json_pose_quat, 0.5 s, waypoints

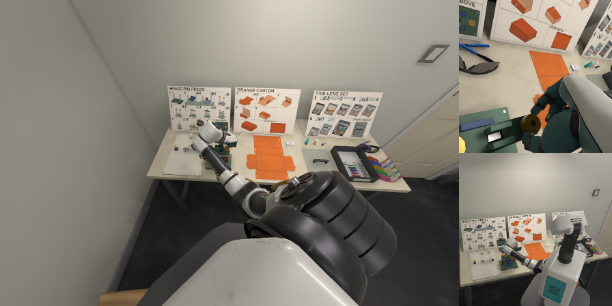R 468 -403 135, 0 0 -100, 5 -100 0, 15, tips 13 25 124, 16 66 125, 7 44 71, -9 40 62, -21 40 56. Base. Head -41 51. Camera 50 -54 763, 47 -42 -78, -66 -75 0
{"arm": {"position": [0.468, -0.403, 0.135], "rotation": [0.002, -1.000, -0.024, 0.001], "gripper": 0.015, "thumb": [0.013, 0.025, 0.124], "index": [0.016, 0.066, 0.125], "middle": [0.007, 0.044, 0.071], "ring": [-0.009, 0.040, 0.062], "little": [-0.021, 0.040, 0.056]}, "base": [0.000, 0.000, 0.000], "head": [-0.723, 0.888]}

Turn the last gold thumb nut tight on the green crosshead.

{"arm": {"position": [0.468, -0.404, 0.135], "rotation": [0.003, -0.818, -0.575, 0.001], "index": [0.016, 0.067, 0.125], "middle": [0.006, 0.044, 0.072], "ring": [-0.009, 0.040, 0.064], "little": [-0.021, 0.040, 0.057]}}
